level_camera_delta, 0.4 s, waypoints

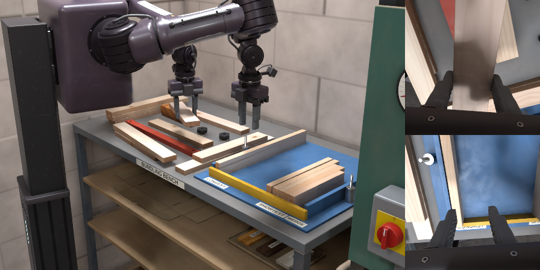R 134 512 1438, 0 100 0, 66 0 -75, 43. L -63 552 1649, 0 100 0, 96 0 30, 49. Base. Camera 685, 0 36 93, 100 1 0

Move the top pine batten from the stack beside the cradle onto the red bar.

R499500500 L465523526501460501490 B500500500
